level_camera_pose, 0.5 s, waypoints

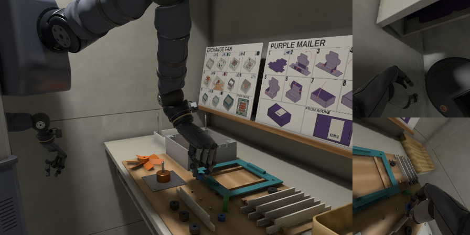R 55 303 675, -10 98 -14, 82 0 -58, 4, tips 14 34 125, 16 61 126, 7 44 66, -10 41 59, -22 41 54. L -518 452 1038, -25 91 -31, -48 -40 -78, 10, tips 15 -29 125, 15 -64 125, 6 -44 74, -10 -40 66, -22 -39 60. Base. Camera 1189, -1 22 98, 100 3 0
R514576419490598486582500442004t500500500i500500500m500500500r500500500l500500500 L370613510475591469452460422010t500500500i500500500m500500500r500500500l500500500 B500500500

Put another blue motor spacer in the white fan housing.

R509567444495598483596500471000t502511497i502489497m500501497r500501498l500501498 Li499499500m500500499
